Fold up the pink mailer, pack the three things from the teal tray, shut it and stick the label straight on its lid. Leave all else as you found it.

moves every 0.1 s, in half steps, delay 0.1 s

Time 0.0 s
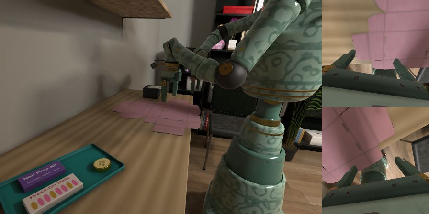C520 R557566510499600500547500588110e601473553 L513558439500600501546499589110e555520382

hold
B497498505
B491491516
B483483531
R506498501 L506496501 B476476544
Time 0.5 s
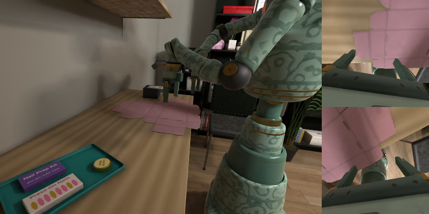C520 R558566508500600500544500590110e601473553 L516559436500600501543499590110e559520381

B471472553
B470471556
B472472553
L500500500 B476476545
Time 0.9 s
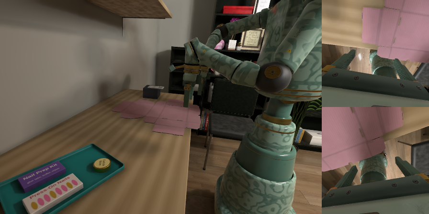C520 R565566501499600500529500596110e600473552 L535558423500600501528499596110e584520376

B482482533
B489490518
hold
hold
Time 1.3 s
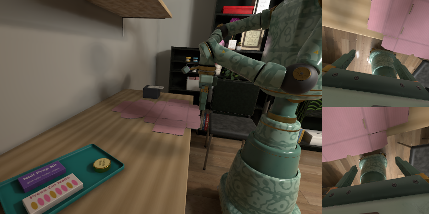C520 R569566498499600500520500598110e599473552 L546558418499600501520499598110e602520375

hold
hold
hold
hold
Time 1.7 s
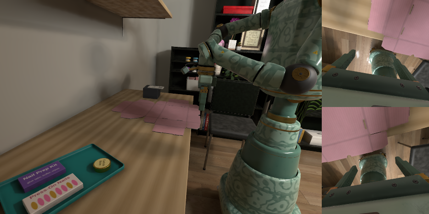C520 R569566498499600500521500598110e599473552 L545558418500600501520499598110e602520375

hold
hold
L499494506
L493486519502504503500e481488495
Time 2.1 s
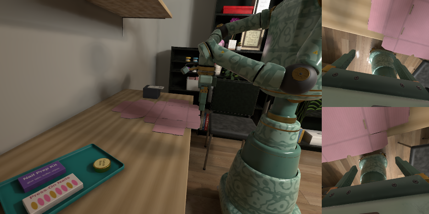C520 R569566498499600500521500598110e599473552 L545558418500600501520499598110e602520375

L486476534506508506500e465476489
L482466544506510506500e451464485
L485460549506510506500e437450482
L489462544503508505500e434438477
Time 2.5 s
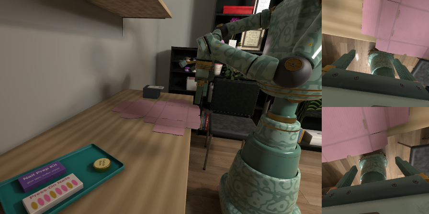C520 R569566498499600500521500598110e599473552 L542552426496600504526497596110e595516373

L494466529501506502500e435430474
L498474513501502497500e442424470
L500482496499496494500e448422469
L500486481496492493500e460426469
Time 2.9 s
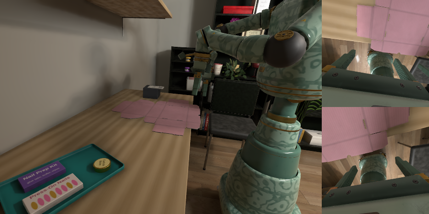C520 R569566498499600500521500598110e599473552 L541546432496600504529497596110e581501367

L502490473496488493500e471434471
L502492473497488495500e481448477
L501496478498492497500e488464484
L500498488499496498500
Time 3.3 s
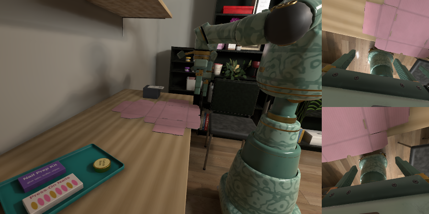C520 R569566498499600500521500598110e599473552 L541544426499600501521500598110e574487361

hold
hold
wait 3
R502500496497502499500
R505498490494506499500
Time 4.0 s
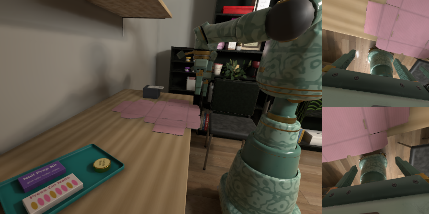C520 R569566498500600500521500598110e599473552 L541544425500600500520500598110e574485360

R507498481491510496500e503504501
R510498470484516493500e503504501
R511494460479522492500e504504502
R513492452475528490500e505506504
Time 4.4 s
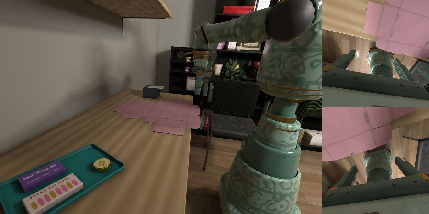C520 R570565493503599490530508595110e599474552 L541544425500600500520500598110e574484360

R513486445471532487500e506508506
R510480440466538486500e508510509
R503472432461544482500e511512510
R498464428459550478500e511514507
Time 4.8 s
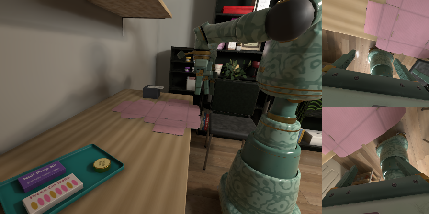C520 R573562480507594466556525579110e601475553 L541544425500600500520500598110e574485360

R490454426457556475500e512514509
R478446429452560471500e513514510
R466438437450566468500e515516512
R450428446447572464500e517516513
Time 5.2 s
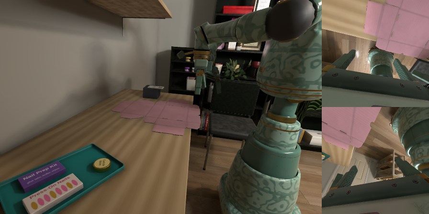C520 R569551465502575434588530537110e603478555 L541544425500600500520500598110e574485360

R439424458445576464500e520518514
R426420475443580460500e521518515
R418424496442582458500e521518515
R411430519441586457500
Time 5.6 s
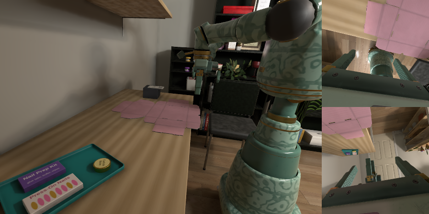C520 R555535457475546415596503473110e606481558 L541544425500600500520500598110e574485360

R409442547441590454500
R413460572442592451500
R424482594446592451500
R438506613450592449500
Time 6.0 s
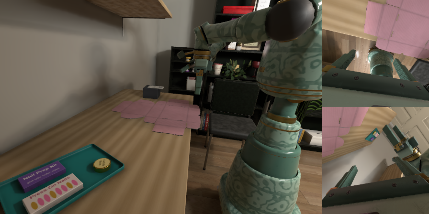C520 R535524469433528431552452430110e611483561 L541544425500600500520500598110e574485360

R458528627452592449500
R484546634459594448500e527516514
R513558633463590448500e523508514
R537566625466588448500e523508514
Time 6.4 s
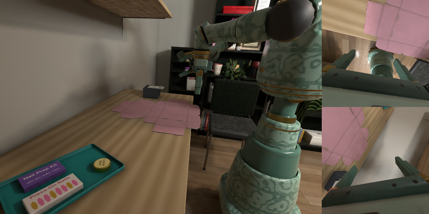C520 R528531497413543475478422442110e617486565 L541544425500600500520500598110e574485360

R550564612464588449500e517508508
R556554590459588452500e509504504
R551542565453588458500e500500500
R544530541450586465500e493498497
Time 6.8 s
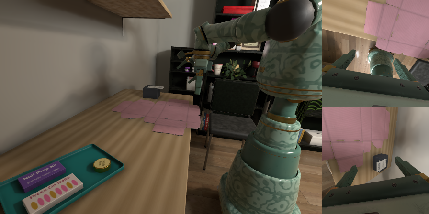C520 R539544519431571510428430499110e621487568 L541544425500600500520500598110e574485360

R537518522450582472500e490496495
R533510512455580476500e490494495
R534506505460576477500e489494493
R532502499466572479500e490496495
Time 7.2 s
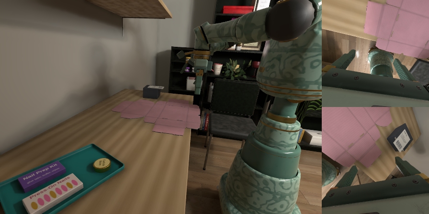C520 R547548524456588516437457565110e620486567 L541544425500600500520500598110e574485360

R531498493469566479500e490496495
R530496491473562479500
R529494489479556480500
R528492488481550481500
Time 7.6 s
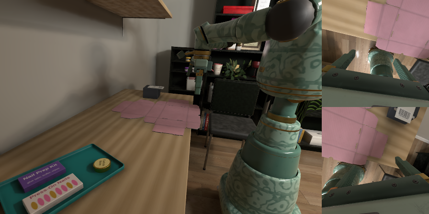C520 R553548522478597511473483595110e618485566 L541544425500600500520500598110e574484360

R524490490482544483500
R520488490486538485500e496500498
R517490490490534487500e497504495
R515492491493528488500e495500496
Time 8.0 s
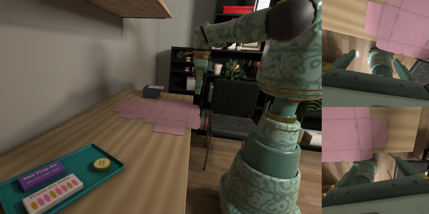C520 R558546520492600504504496600110e617485566 L541544425500600500520500598110e574485360

R512492493494520490500e496498498
R510494494495514491500e496498498
R507496496497510495500e500500500
R503496498
